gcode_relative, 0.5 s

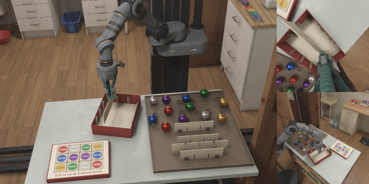R 473 -391 132, 4 -1 -100, -24 -97 0, 8. Base. Camera 1797 -290 1164, -79 3 -61, 7 100 -4

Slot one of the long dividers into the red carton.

G91 G1 X-1.1 Y-0.6 Z-13.6 A0.4 B0.9 C0.0 S6.1
